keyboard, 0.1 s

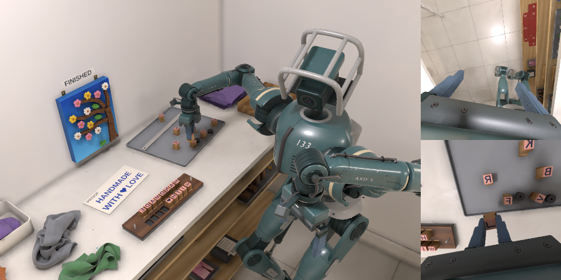R -100 1018 1442, 0 100 1, 38 0 92, 21. L 202 762 664, 0 100 0, -48 0 88, 110. Base. Camera 1927, -1 59 81, 100 1 0

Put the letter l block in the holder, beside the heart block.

R> a6 s27 q6 x8
